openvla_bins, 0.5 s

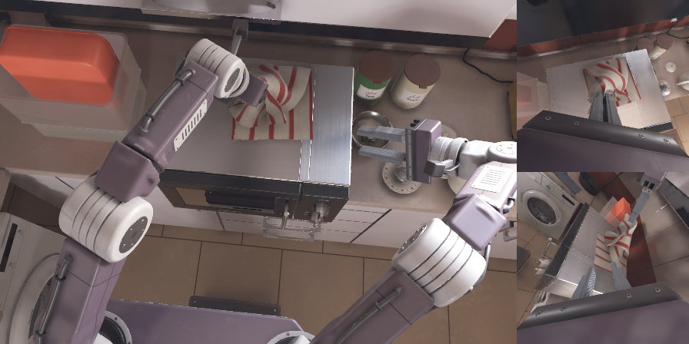R 219 -64 870, -74 -21 64, -20 -84 -50, 35. L -24 -174 868, 16 -10 98, 86 50 -9, 5. Camera 2122, 0 -32 -95

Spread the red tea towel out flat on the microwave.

126 134 126 117 121 136 81 126 131 113 133 130 139 0
